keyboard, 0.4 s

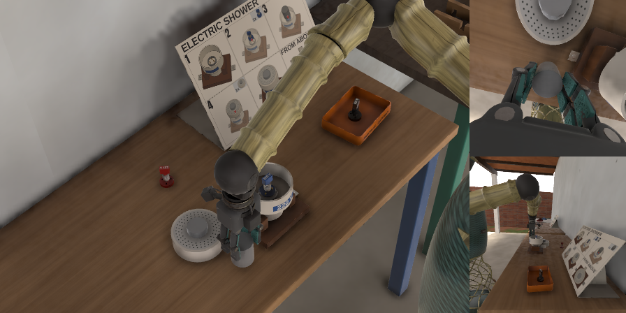R -56 1301 914, -1 100 0, 71 1 70, 50. Camera 1388, -4 75 66, 100 5 0

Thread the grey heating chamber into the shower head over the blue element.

> d12 r78 w28 q20 x10
